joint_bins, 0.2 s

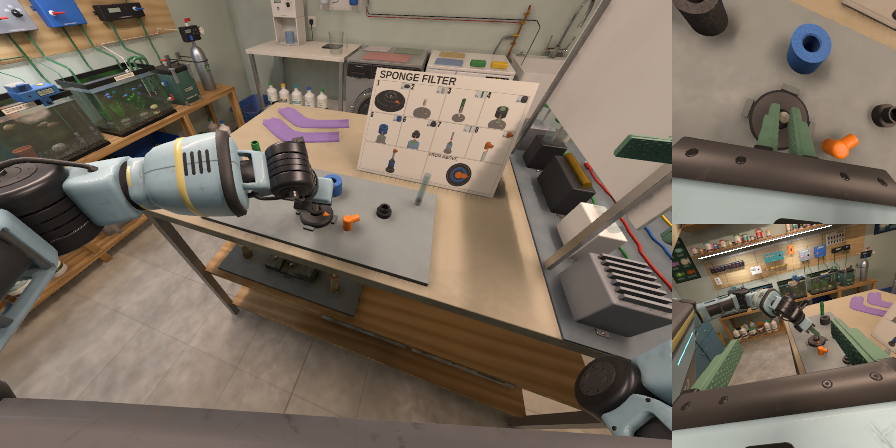R joints 60 26 35 136 -71 95 -4, 359 -254 335, 40 91 -7, 92 -40 2, 110. L joints 115 27 -93 98 -127 72 70, 623 77 68, 58 -8 -81, -13 -99 0, 13. Torso joints 395. Camera 198 4 447, 67 3 -74, 5 -100 0

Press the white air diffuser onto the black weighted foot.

128 128 128 128 128 128 128 255 126 128 127 128 126 127 129 1 128
